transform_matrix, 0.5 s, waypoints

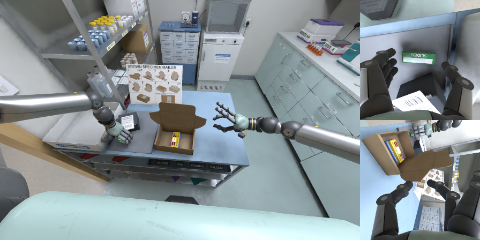R 525 -154 1042, 20 94 -28, 20 24 95, 30, tips 0 -25 145, 23 103 129, 0 23 147, -23 103 129. L 474 404 886, -1 1 -100, 21 98 1, 99, tips 0 58 145, 23 -58 147, 0 -59 147, -23 -59 147. Base. Head 5 52. Camera 131 7 1547, 62 5 -79, 8 -100 0
right matrix: -0.959 0.200 0.202 0.525 0.248 0.241 0.938 -0.154 0.138 0.950 -0.281 1.042; gripper: 0.030; thumb: 0.000 -0.025 0.145; index: 0.023 0.103 0.129; middle: 0.000 0.023 0.147; ring: -0.023 0.103 0.129
left matrix: -0.977 0.212 -0.012 0.474 0.212 0.977 0.009 0.404 0.014 0.006 -1.000 0.886; gripper: 0.099; thumb: 0.000 0.058 0.145; index: 0.023 -0.058 0.147; middle: 0.000 -0.059 0.147; ring: -0.023 -0.059 0.147
base: 0.000 0.000 0.000
head: 0.081 0.902

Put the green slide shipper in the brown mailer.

right matrix: -0.959 0.199 0.202 0.525 0.248 0.240 0.939 -0.154 0.138 0.950 -0.279 1.042; index: 0.023 0.103 0.128
left matrix: -0.977 0.213 -0.005 0.473 0.213 0.977 0.008 0.404 0.007 0.007 -1.000 0.864; gripper: 0.096; middle: 0.000 -0.057 0.147; ring: -0.023 -0.057 0.147
head: 0.078 0.900
